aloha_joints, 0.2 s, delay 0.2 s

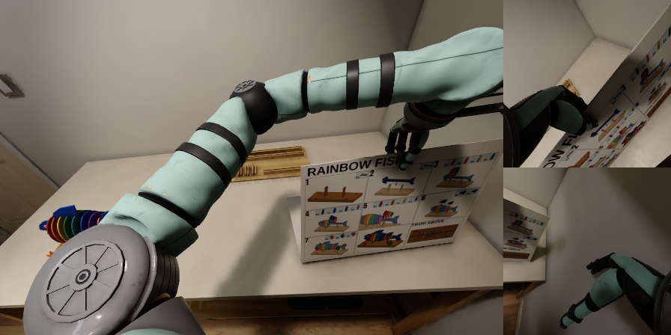R joints 109 83 -63 105 121 -104 81, 523 -263 1177, 0 0 -100, 100 0 0, 81, tips 13 -11 103, 18 88 105, 3 89 106. L joints 104 42 -68 84 126 -133 153, 565 86 1042, -18 -17 -97, -71 -66 25, 0, tips 13 -32 104, 17 -44 104, 4 -42 105. Torso joints 203. Base. Head 45 33. Camera 150 61 1333, 49 59 -64, 70 -71 -13
[1.814, 0.736, -1.181, 1.470, 2.204, -2.323, 2.669, 0.00, 0.013, -0.032, 0.104, 0.017, -0.044, 0.104, 0.004, -0.042, 0.105, 1.906, 1.451, -1.100, 1.825, 2.112, -1.817, 1.413, 1.00, 0.013, -0.011, 0.103, 0.018, 0.088, 0.105, 0.003, 0.089, 0.106, 0.203, 0.000, 0.000, 0.000, 0.785, 0.576]

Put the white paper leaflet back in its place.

[1.813, 0.900, -1.177, 1.564, 2.255, -2.320, 2.617, 0.00, 0.015, -0.046, 0.098, 0.017, -0.035, 0.100, 0.004, -0.036, 0.102, 1.906, 1.451, -1.100, 1.827, 2.112, -1.817, 1.414, 1.00, 0.013, -0.011, 0.103, 0.018, 0.089, 0.104, 0.003, 0.089, 0.106, 0.203, 0.000, 0.000, 0.000, 0.784, 0.576]
